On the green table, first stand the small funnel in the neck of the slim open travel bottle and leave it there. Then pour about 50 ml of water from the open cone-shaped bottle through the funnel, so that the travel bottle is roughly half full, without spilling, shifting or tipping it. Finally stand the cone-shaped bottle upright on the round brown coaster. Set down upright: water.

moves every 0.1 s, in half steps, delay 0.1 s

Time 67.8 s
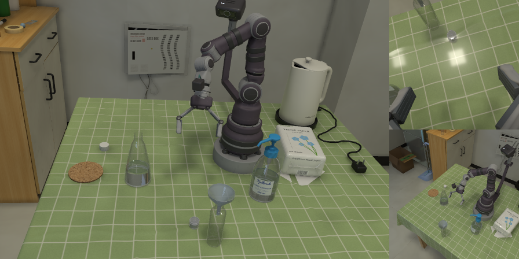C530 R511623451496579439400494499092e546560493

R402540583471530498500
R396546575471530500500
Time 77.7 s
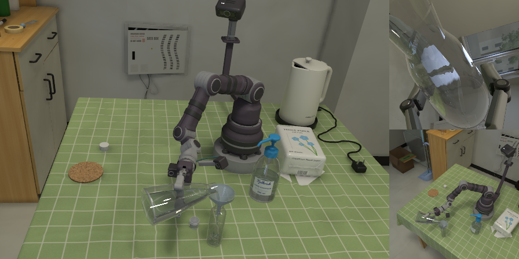C530 R503626389486501401498400499062e518593464

R500498500
hold
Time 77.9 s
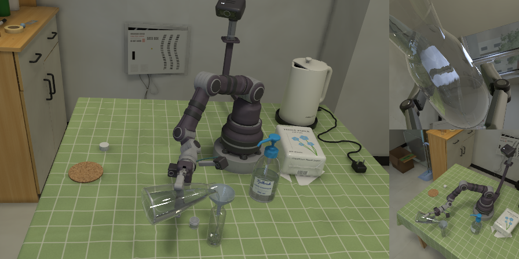C530 R503626389486501401498400499062e518593464

hold
hold
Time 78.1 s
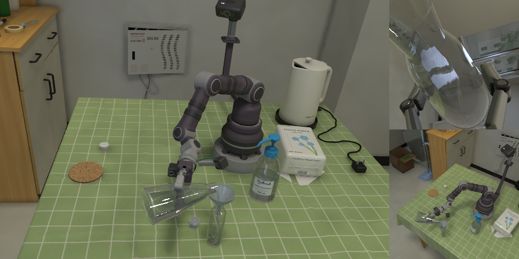C530 R503626389486501401498400499062e518593464

R500498500499500503500
hold
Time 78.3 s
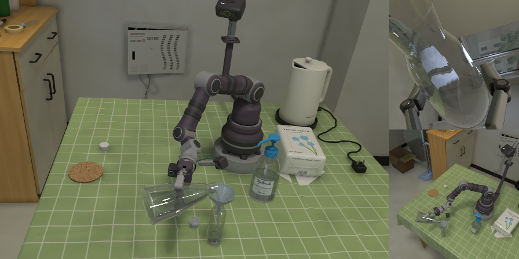C530 R503626389486501401499400499062e518593464

hold
hold
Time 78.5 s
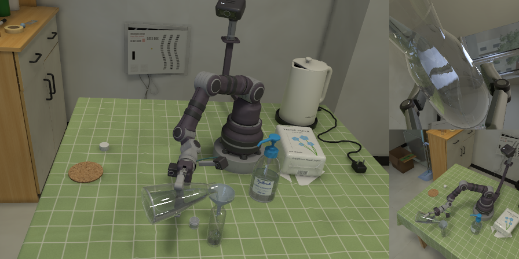C530 R503626389486500401499400500062e518593464

hold
R500498500
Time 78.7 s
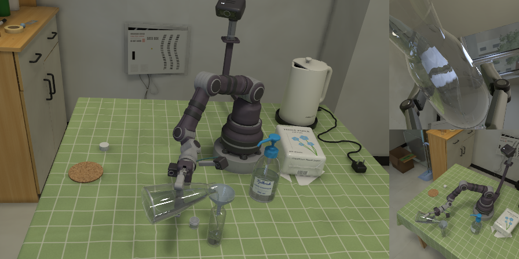C530 R503626389486500401499400500062e518593464

hold
hold
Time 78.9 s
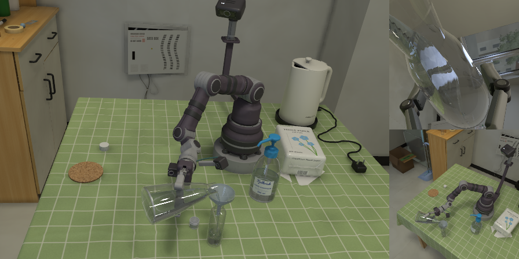C530 R503626389486500401499400500062e518593464

hold
hold
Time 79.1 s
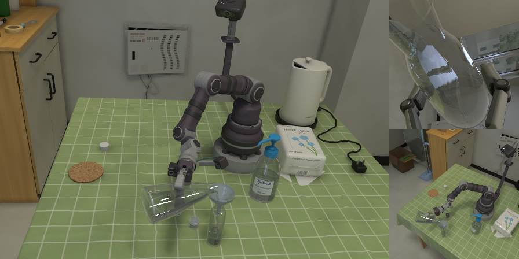C530 R503626389486500401499400500062e518593464

hold
hold
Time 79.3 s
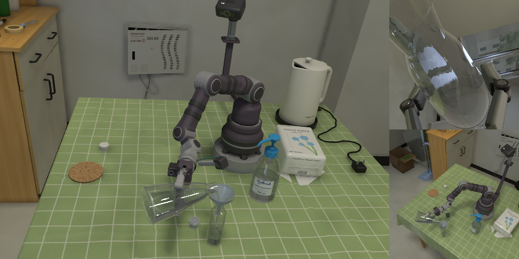C530 R503626389486500401499400500062e518593464

hold
hold
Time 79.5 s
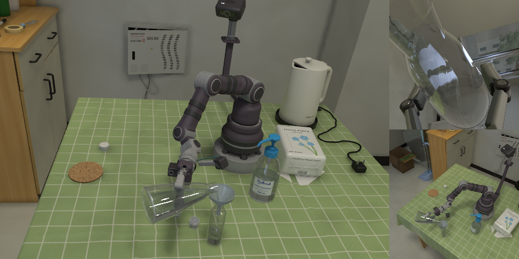C530 R503626389486500401499400500062e518593464

hold
hold
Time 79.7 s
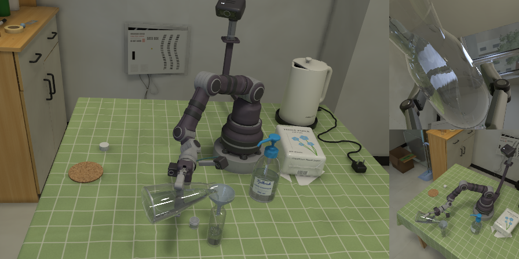C530 R503626389486500401499400500062e518593464

hold
hold
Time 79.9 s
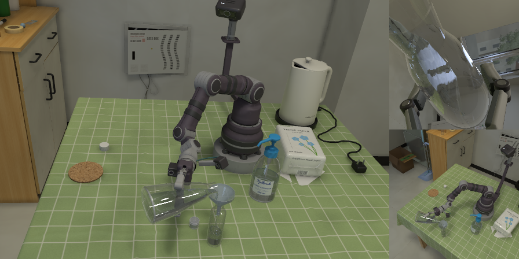C530 R503626389486500401499400500062e518593464

hold
hold
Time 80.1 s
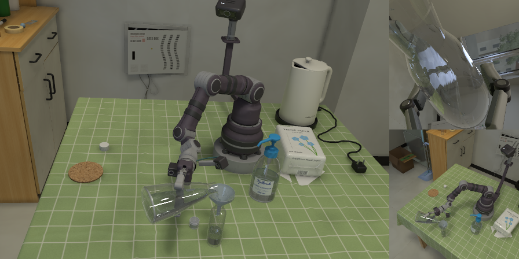C530 R503626389486500401499400500062e518593464

hold
hold
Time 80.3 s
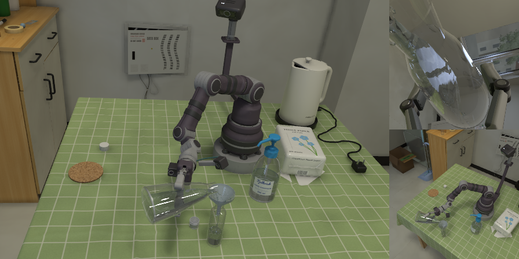C530 R503626389486500401499400500062e518593464

hold
hold
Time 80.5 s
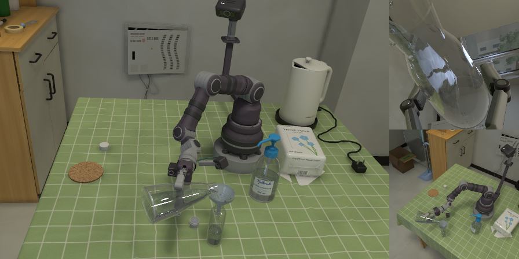C530 R503626389486500401499400500062e518593464

hold
R500506500504500494500
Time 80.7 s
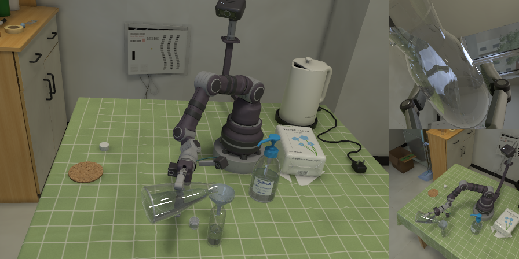C530 R503626389486500401499400500062e518593464

R500512500507500488500
R500518500512500479500
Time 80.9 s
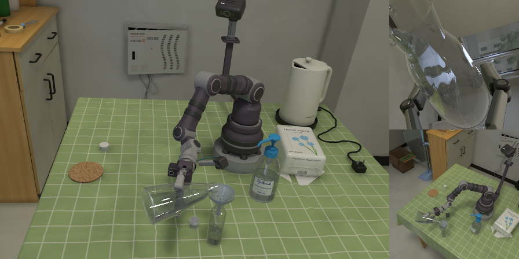C530 R503626389486502401497400498062e518592464

R500518500514500474500
R497518499515500471500
